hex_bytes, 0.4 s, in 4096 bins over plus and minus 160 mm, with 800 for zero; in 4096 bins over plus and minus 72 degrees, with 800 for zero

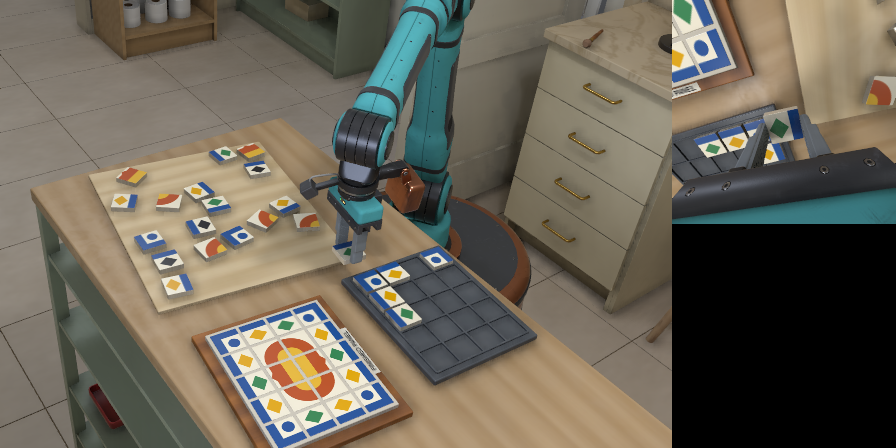R 103 892 1126, 0 100 0, -47 0 88, 44. Camera 1824, 5 60 80, 100 -9 0

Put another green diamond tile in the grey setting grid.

42A6B988B7FE8007B4AED
